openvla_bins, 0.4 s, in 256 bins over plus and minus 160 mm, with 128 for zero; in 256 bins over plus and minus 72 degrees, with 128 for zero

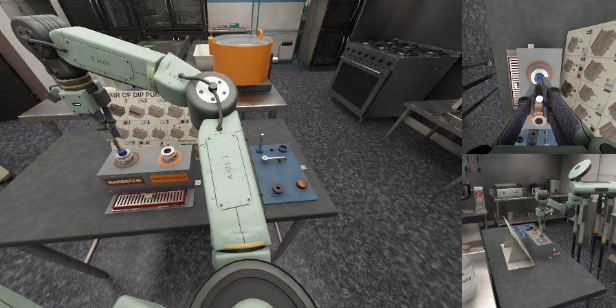R -371 -60 499, 0 72 69, -9 -69 72, 9. Base. Camera 1335, 0 -72 -69

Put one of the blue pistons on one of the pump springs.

128 132 132 128 128 128 1 128 128 128
